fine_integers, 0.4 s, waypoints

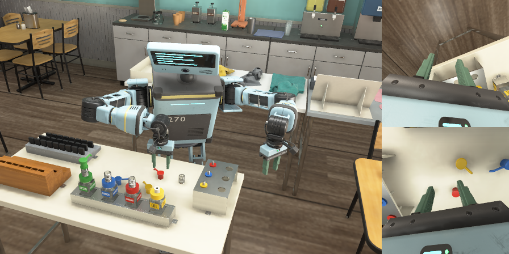R 445 -152 148, 0 0 -100, -24 -97 0, 51. L 605 290 212, 0 0 -100, 45 -89 0, 48. Base. Camera 1702 -206 1049, -86 13 -49, 13 99 3
44527,-15197,14819,31160,-3785,32,5053,60507,28993,21185,-30544,-7305,4,4803,0,0,0

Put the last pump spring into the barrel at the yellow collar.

38856,-5294,6457,30775,-6324,48,5053,60502,28999,21184,-30556,-7309,1,4803,-12,-8,-1
